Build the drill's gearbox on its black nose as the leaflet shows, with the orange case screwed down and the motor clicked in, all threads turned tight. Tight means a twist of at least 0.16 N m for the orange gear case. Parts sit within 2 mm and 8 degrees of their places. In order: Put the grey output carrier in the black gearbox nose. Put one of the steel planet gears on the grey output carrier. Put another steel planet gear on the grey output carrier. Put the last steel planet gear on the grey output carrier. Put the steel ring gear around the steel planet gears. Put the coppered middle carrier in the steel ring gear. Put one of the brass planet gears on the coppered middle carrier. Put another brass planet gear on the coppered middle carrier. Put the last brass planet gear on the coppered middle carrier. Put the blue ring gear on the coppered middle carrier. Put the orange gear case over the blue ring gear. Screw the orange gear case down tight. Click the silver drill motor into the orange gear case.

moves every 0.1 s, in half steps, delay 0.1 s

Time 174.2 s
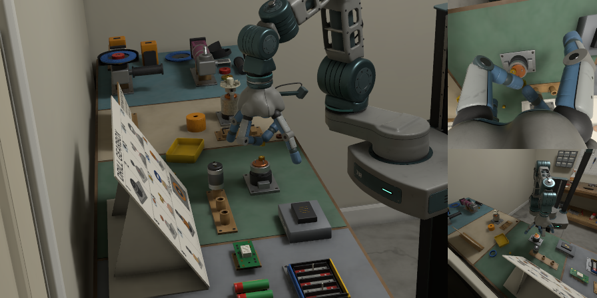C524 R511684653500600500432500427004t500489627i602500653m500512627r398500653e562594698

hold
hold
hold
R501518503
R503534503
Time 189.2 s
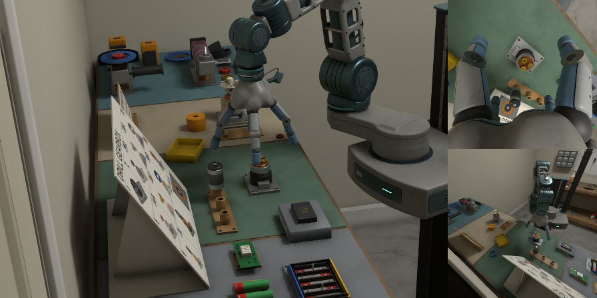C524 R507680655500600500503500400160t500406658i593500657m500593658r406500657e561594698

R461484543500514500500t500510499i488500500m500490499r511500500
R447494559500518500500t500510499i489500499m500490499r511500499
R435504572500520500500t500512500i488500500m500489500r512500500
R430510577500522500500t500512500i488500500m500488500r511500500
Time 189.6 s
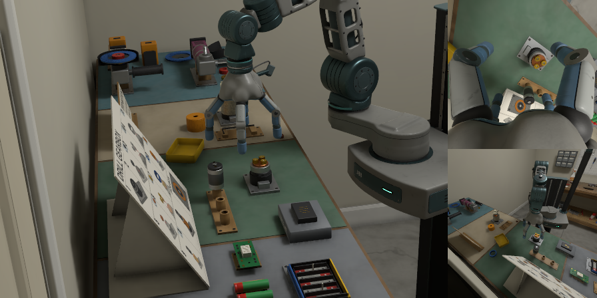C524 R499677664500600500493500400141t500420657i579500657m500580658r420500658e559594700

R425514573500522500500t500512500i487500500m500488500r512500500
R420514569502522501500t500512500i488500500m500489500r512500500
R414514560501524503500t500512500i488500500m500488500r512500500
R411514553501524503500t500512500i488500500m500488500r512500500
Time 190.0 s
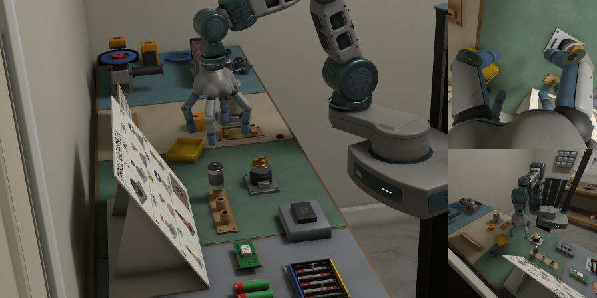C524 R483679679501600500477500403111t500436657i564500657m500566658r434500658e549597700

R404516542502522501500t500512500i488500500m500488500r512500500
R399516531502522501500t500512500i488500500m500488500r512500500
R396516522501522503500t500511500i488500500m500488500r512500500
R396514516501524503500t500505500i495500500m500489500r510500500e413558488
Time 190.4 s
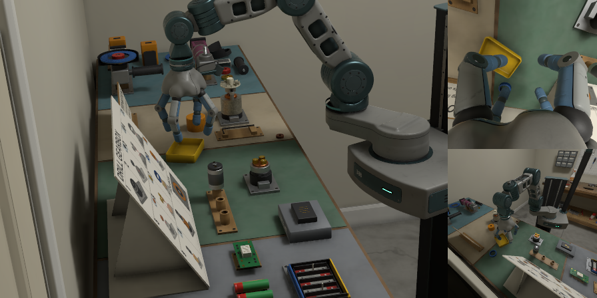C524 R463683689501600500460500408083t500451657i551500658m500553658r448500658e532604699

R400516512499522502500t500504500i495500500m500495500r505500500
R407522509499520502500t500501500i499500500
R423526506501516503500t500506499i491500498m500493498r507500498
R444530503501512503500t500501500i499500500m500498500r501500500
